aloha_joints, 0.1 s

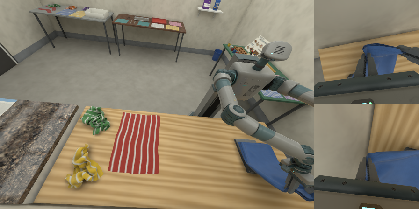R joints 96 16 -92 75 -102 63 -29, 812 19 1037, 46 26 -85, -88 1 -47, 6. L joints 106 26 -108 73 100 -62 43, 812 146 1034, 32 -18 -93, -7 -98 16, 7. Torso joints 697. Base. Camera 891 -792 1752, -63 5 -77, -5 99 11
[1.841, 0.453, -1.893, 1.270, 1.753, -1.090, 0.754, 0.06, 1.671, 0.273, -1.609, 1.317, -1.780, 1.107, -0.514, 0.05, 0.697, 0.000, 0.000, 0.000]

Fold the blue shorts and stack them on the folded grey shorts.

[1.860, 0.465, -1.881, 1.268, 1.755, -1.105, 0.742, 0.06, 1.693, 0.263, -1.603, 1.313, -1.782, 1.118, -0.511, 0.04, 0.697, 0.000, 0.000, 0.000]
